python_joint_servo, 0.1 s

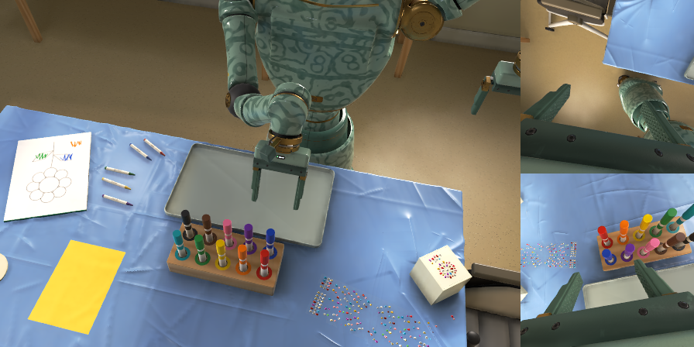R joints 71 -13 -27 80 58 -142 87, 648 -16 213, 51 0 -86, -1 -100 -1, 81. L joints 26 135 -13 116 159 -91 37, 362 440 304, 0 0 -100, 0 -100 0, 110. Torso joints 228. Base. Camera 1195 73 1046, -58 -13 -80, -23 97 1
right.servo_j([1.239, -0.226, -0.475, 1.395, 1.010, -2.482, 1.521])
right.gripper.move(0.081)
left.servo_j([0.460, 2.350, -0.225, 2.023, 2.772, -1.593, 0.647])
left.gripper.move(0.110)
torso.move(0.228)
base.move(0.000, 0.000, 0.000)

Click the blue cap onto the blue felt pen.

right.servo_j([1.277, -0.257, -0.454, 1.449, 1.220, -2.758, 1.736])
right.gripper.move(0.110)
left.servo_j([0.460, 2.350, -0.225, 2.024, 2.772, -1.593, 0.647])
